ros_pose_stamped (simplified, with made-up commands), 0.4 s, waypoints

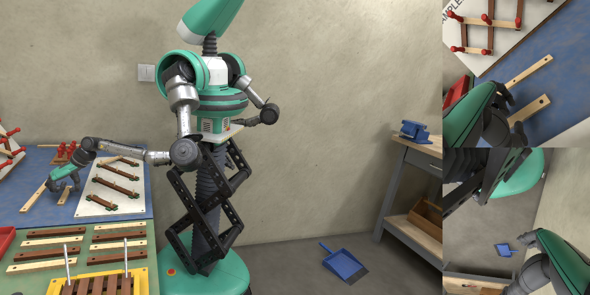R -55 -261 -18, -94 -18 -28, 29 -4 -95, 96, tips 15 -12 123, 21 106 124, 4 106 125, -13 107 122, -28 104 102. L 308 502 15, 1 1 -100, -77 -63 -2, 17, tips 17 -24 106, 17 -70 107, 6 -43 74, -10 -40 66, -22 -39 60. Base. Camera -528 1099 557, 36 -87 -34, -91 -41 9
right_pose: {position: {x: -0.0553, y: -0.2615, z: -0.0179}, orientation: {x: -0.540, y: -0.592, z: 0.479, w: 0.360}}
right_gripper: {position: 0.0960}
right_thumb: {thumb_x: 0.0150, thumb_y: -0.0120, thumb_z: 0.1231}
right_index: {index_x: 0.0211, index_y: 0.1057, index_z: 0.1242}
right_middle: {middle_x: 0.0040, middle_y: 0.1064, middle_z: 0.1253}
right_ring: {ring_x: -0.0125, ring_y: 0.1067, ring_z: 0.1216}
right_little: {little_x: -0.0281, little_y: 0.1044, little_z: 0.1022}
left_pose: {position: {x: 0.3083, y: 0.5024, z: 0.0150}, orientation: {x: -0.903, y: 0.429, z: -0.003, w: 0.009}}
left_gripper: {position: 0.0171}
left_thumb: {thumb_x: 0.0168, thumb_y: -0.0244, thumb_z: 0.1063}
left_index: {index_x: 0.0172, index_y: -0.0698, index_z: 0.1073}
left_middle: {middle_x: 0.0064, middle_y: -0.0432, middle_z: 0.0745}
left_ring: {ring_x: -0.0096, ring_y: -0.0398, ring_z: 0.0657}
left_little: {little_x: -0.0217, little_y: -0.0387, little_z: 0.0596}
base: {forward: 0.0000, left: 0.0000, turn_left: 0.000}

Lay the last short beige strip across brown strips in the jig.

right_pose: {position: {x: -0.0553, y: -0.2615, z: -0.0178}, orientation: {x: -0.540, y: -0.592, z: 0.479, w: 0.360}}
right_thumb: {thumb_x: 0.0149, thumb_y: -0.0120, thumb_z: 0.1231}
right_index: {index_x: 0.0211, index_y: 0.1056, index_z: 0.1243}
right_middle: {middle_x: 0.0039, middle_y: 0.1063, middle_z: 0.1253}
right_ring: {ring_x: -0.0126, ring_y: 0.1067, ring_z: 0.1216}
left_pose: {position: {x: 0.3085, y: 0.5024, z: -0.0039}, orientation: {x: -0.901, y: 0.433, z: -0.004, w: 0.010}}
left_gripper: {position: 0.0169}
left_thumb: {thumb_x: 0.0176, thumb_y: -0.0241, thumb_z: 0.1062}
left_index: {index_x: 0.0172, index_y: -0.0700, index_z: 0.1073}
left_middle: {middle_x: 0.0064, middle_y: -0.0431, middle_z: 0.0745}
left_little: {little_x: -0.0215, little_y: -0.0386, little_z: 0.0596}
base: {forward: 0.0001, left: 0.0000, turn_left: 0.000}
